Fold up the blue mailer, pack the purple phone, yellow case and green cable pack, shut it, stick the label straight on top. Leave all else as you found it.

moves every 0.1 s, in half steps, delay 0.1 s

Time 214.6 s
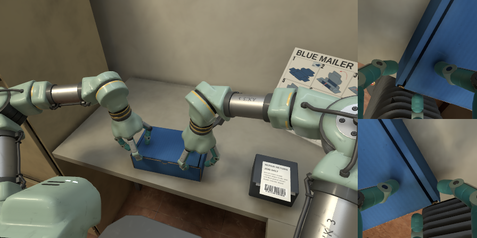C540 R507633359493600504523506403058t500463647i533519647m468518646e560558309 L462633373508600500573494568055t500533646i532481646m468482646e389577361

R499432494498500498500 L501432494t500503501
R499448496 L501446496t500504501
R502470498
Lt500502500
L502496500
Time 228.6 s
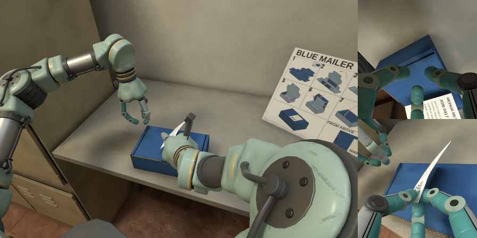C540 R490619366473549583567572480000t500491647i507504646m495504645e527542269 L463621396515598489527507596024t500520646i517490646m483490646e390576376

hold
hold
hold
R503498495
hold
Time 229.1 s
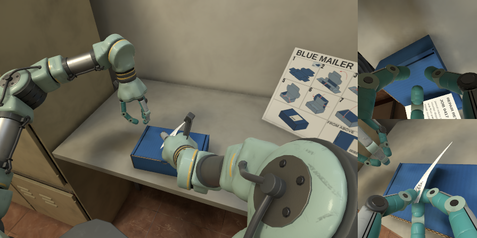C540 R490619366473549583567571480000t500491647i507504646m495504645e527542269 L463621396515598489527507596024t500520646i517490646m483490646e390576376

hold
hold
hold
R502512498494500503500
R502526500490500503500
R502536500486500504500
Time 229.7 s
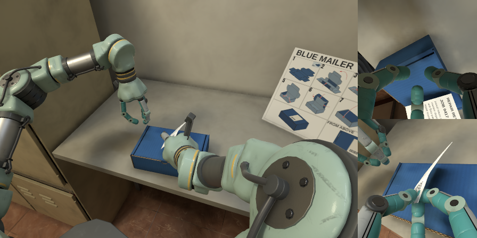C540 R490619365473549583567571479000t500491647i507504646m495504645e528542269 L463621396515598489527507596024t500520646i517490646m483490646e390576376

R500538500486500504500
R500536498484500504500
R499530496484500504500
R501520496
hold
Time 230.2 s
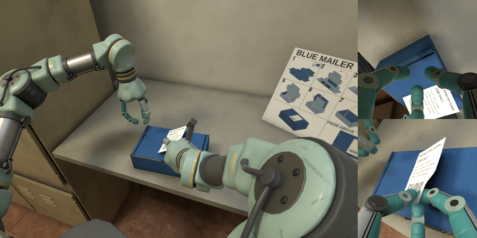C540 R490628366471557577564571471000t500491647i507504646m495504645e529546273 L463621396515598489527507596024t500520646i517490646m483490646e390576376

L502496498
hold
hold
hold
hold
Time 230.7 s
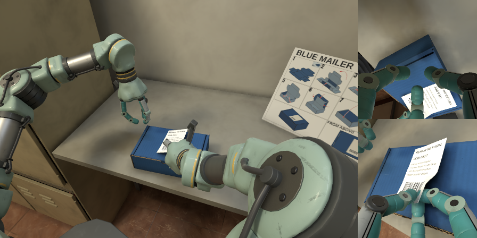C540 R491629365471558576564571470000t500491647i507504646m495504645e529546274 L464621396515598489527507596024t500520646i517490646m483490646e390576376

hold
hold
L501496496
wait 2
R502492500494500515500
R502486502488500528500 L499498496
R504486501482502541500
R506490501480500543500
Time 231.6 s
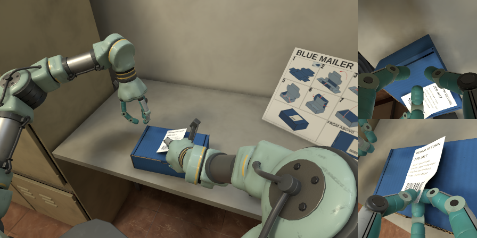C540 R491628366464558573555576466000t500491647i507504646m495504645e536550272 L464621395515598489527507596024t500520646i517490646m483490646e390576376

R506496501478500544500
R504498501480500541500
R502500500484500531500
hold
hold
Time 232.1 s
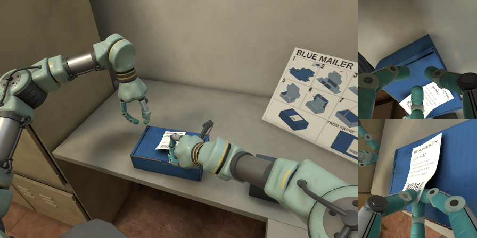C540 R491628366450556566535583456000t500491647i507504646m495504645e546561270 L464621395515598489527507596024t500520646i517490646m483490646e390576376

hold
hold
hold
R500498498500504500500 L527502488503500504500
R497498496500508500500 L557508477507500507500
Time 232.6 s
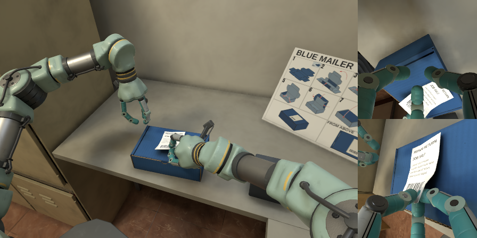C540 R491628366449556565534583455000t500491647i507504646m495504645e547562270 L464621395514598489527507596024t500520646i517490646m483490646e391576376

L598516463512500510500
L619522456514500514500
L617528456515500516500
L600536463513500516500
L567540474510500513500
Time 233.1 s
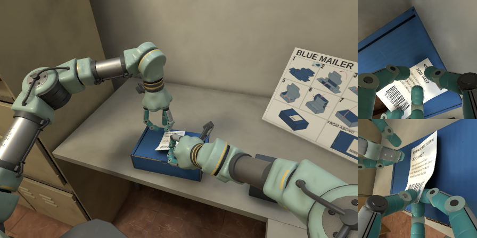C540 R491628366451556567532583454000t500491647i507504646m495504645e546561270 L486626388504600497527501596024t500520646i517490646m483490646e414575373

L538542484505500509500
L515540492
L504536497
L500522498
Rt500503499i496498498m502498499 L497518496500500500500
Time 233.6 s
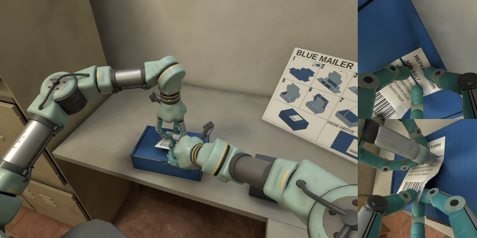C540 R491628366451556567532583454000t500491647i507504647m495504645e546561270 L491633386500600500527500596023t500519646i517490646m484490646e421577372

Rt500501499i498499499m501499499 Li500500501m499500501
Rt500499500i501500500m499500500 Lt500502502
Rt500498500i502501500m498501500 Lt500500501i498501499m502501499
Rt500497500i503502500m497502500 L498516498t500496498i493503497m506504497
Rt500496500i504502500m496502500 Lt500494498i492504496m508505496
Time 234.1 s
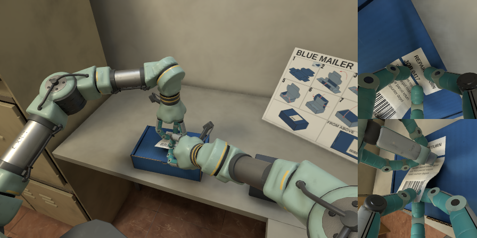C540 R491628366451556567532583454003t500489647i508505647m493505645e546561270 L491633386501600501526498596021t500518646i516491646m484491646e421578372

Rt500496500i505503500m496502501 Lt500496499i495503498m505503498
Ri505503500m496501501 Lt500505503i505497503m494497503
Ri505503500 Lt500508504
Lt500509505m493496503
R499498496 Lt500509505i506496503m494496503
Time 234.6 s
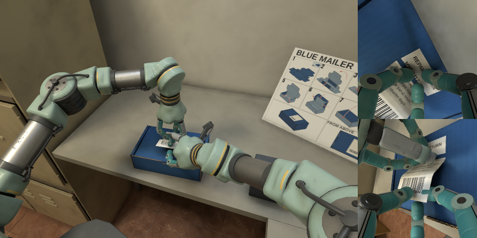C540 R491627366451556567532583454013t500485647i513508646m488507646e546561270 L491633386501600501526499596016t500516644i514492645m486493645e421578372

R499498480i503501501m499500500 Lt500510505i506496503m495496503
R498496460t500496500i506503501m495502500 Lt500510504i506496502m495496502
R500492443t500487500i510506500m488507500 Lt500511504i506496502m495496502
R507488436t500483500i513507500m485509500 Lt500512504m495496502
R532474431i510506500 Lt500512504i505497502m495496502
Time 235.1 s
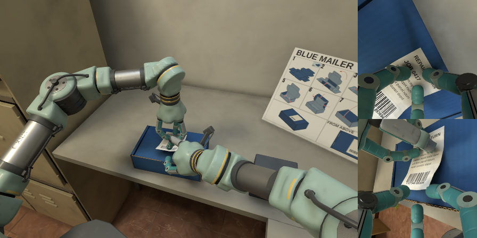C540 R491627358451556567532583454036t500473647i523513646m478513646e548558264 L491633386501600501526499596021t500517645i517490646m483491646e421578372

R558460427500500500500 L498512500t500513505i505497503
R569454431 L498496498m495496503
R562460442 L495480493t500514505
R539474464 L487476466
L479482438t500505501i499500499m502501499
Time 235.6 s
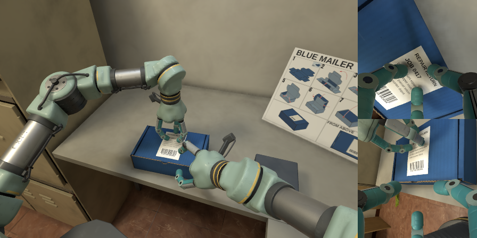C540 R503619345451555567532583455050t500467647i529517647m472516646e554557245 L490631385500600500526500596037t500529650i521488649m479487649e421576371

L478494431t500493497i497502498m504502498
L480510444t500491496i496502498m504503498
L489524467t500492497
L494534485
L499526494
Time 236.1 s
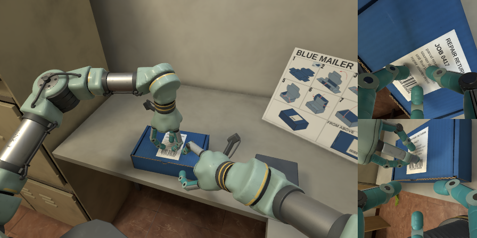C540 R503619344451556567532583454050t500467647i529517647m472516646e554556244 L487633375500600500526500596025t500521647i518490647m483490647e417576373

L497518496
Lt500500501
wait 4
R498498500 Li500500501
Lm499500501
hold
R498498502 Lt500500502
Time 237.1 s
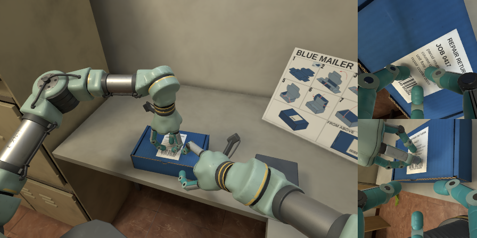C540 R503619344451556567532583454050t500467647i529517647m472516646e554557245 L487633374501600501526498596024t500520646i517490646m483490647e416577373

hold
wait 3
L497514496t500501501
L497496492
L496480488
R498498498 L492482473
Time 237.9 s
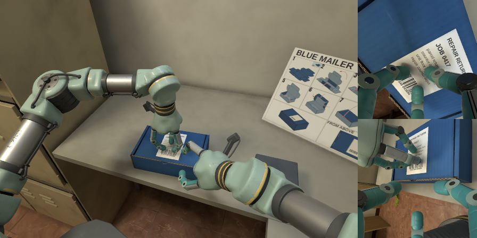C540 R503619345451556567532583454050t500467647i529517647m472516646e554557245 L487633374501600501526499596025t500520648i517490647m482490647e416577373

L489492463t500500499m500500499
L487514466
L491530481i500500499
L497528494
L498516500
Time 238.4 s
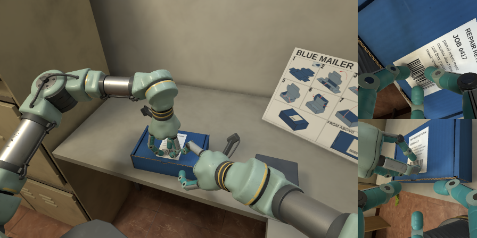C540 R503619344451556567532583454050t500467647i529517647m472516646e553556245 L486633369501600501527499596024t500520646i517490647m482490646e415577373

L501510510
L505506523
L510504543i500501501m500500501
L513502559
L514502567t500504502
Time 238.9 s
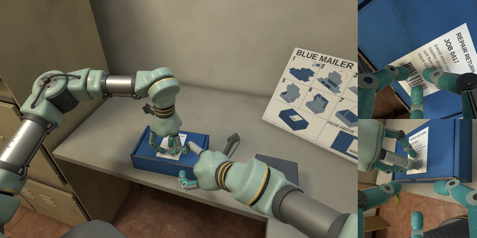C540 R503619345451556567532583454050t500467647i529517647m472516646e554557245 L488633374500600500527500596022t500518646i516489646m483489646e417577373

L514500569t500504502i501501501
L513484559t500505502
L507464546t500509502i505499500m496499500
L488438530t500519501i512494500m489494500
L464418517t500512500m489494500
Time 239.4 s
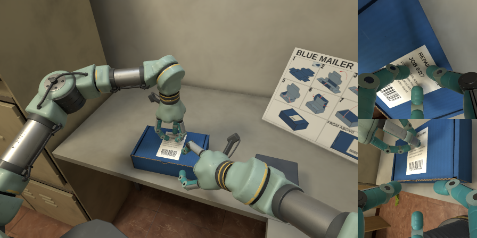C540 R503619345451556567532583454050t500467647i529517647m472516646e554556245 L490630385500600499527501596030t500525648i519490647m481489647e421576371

L435412512t500505499
L417416512
L419430510
L432446508
L458466504
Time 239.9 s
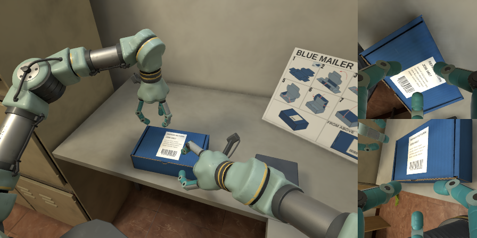C540 R503619345451556567532583454050t500467647i529517647m472516646e554556245 L476613388501600500527500596050t500533647i529484647m471484647e408565370

hold
hold
L498498498
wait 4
R497496496 L496498499
hold
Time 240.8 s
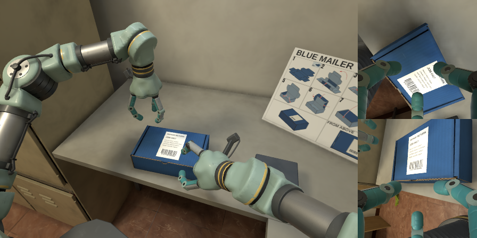C540 R503619345451556567532583454050t500467647i529517647m472516646e553556245 L473611389500600500527500596050t500533647i529484647m471483647e406564369

hold
hold
hold
hold
hold
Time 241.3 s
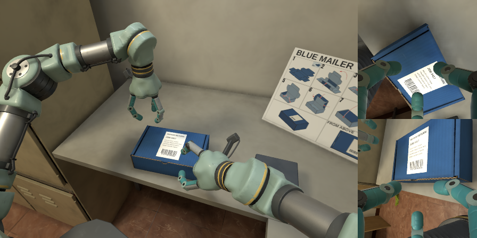C540 R503619344451556567532583454050t500467647i529517647m472516646e553556245 L473611389500600500527500596050t500533647i529484647m471483647e406564369

hold
hold
hold
hold
hold
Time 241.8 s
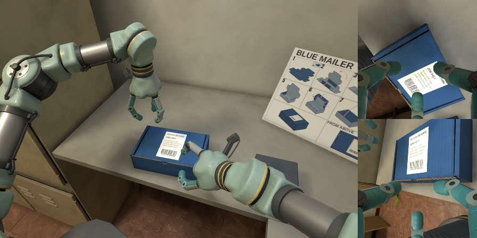C540 R503619344451556567532583454050t500467647i529517647m472516646e553556245 L473611389500600500527500596050t500533647i529484647m471483647e406564369

done
